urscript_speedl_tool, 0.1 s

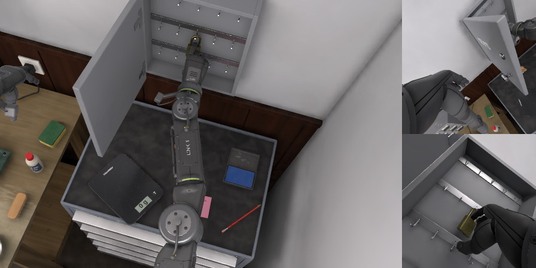R 54 927 700, 6 59 81, 19 -80 57, 32, tips 13 14 105, 13 80 104, 5 37 60, -8 34 54, -18 33 48. L -323 776 454, 0 100 0, -26 0 -97, 81, tips 13 10 103, 18 -89 104, 3 -89 105, -11 -90 102, -24 -88 86. Camera 1351, 8 89 44, 100 -9 0

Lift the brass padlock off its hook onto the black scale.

speedl(in_tool([0.005, -0.001, -0.018, 0.00, 0.00, 0.00]), a=5) # right
rq_move(255) # right
set_thumb([0.003, 0.016, -0.002]) # right
set_index([0.007, -0.019, -0.006]) # right
set_middle([0.000, 0.001, -0.017]) # right
set_ring([0.000, 0.000, 0.000]) # right
set_little([0.000, 0.000, 0.000]) # right
speedl(in_tool([-0.004, 0.004, -0.001, 0.00, 0.00, 0.00]), a=5) # left
rq_move(0) # left
set_thumb([0.000, 0.000, 0.000]) # left
set_index([0.000, 0.000, 0.000]) # left
set_middle([0.000, 0.000, 0.000]) # left
set_ring([0.000, 0.000, 0.000]) # left
set_little([0.000, 0.000, 0.000]) # left
